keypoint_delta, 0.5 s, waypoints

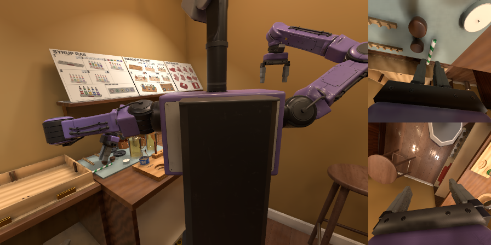R 437 3 828, 0 100 0, -100 0 7, 94. L -438 362 792, -29 87 -41, 82 0 -58, 22. Base. Camera 428, -1 23 97, 100 4 0

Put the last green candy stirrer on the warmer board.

R499500500 L493534491 B500500500
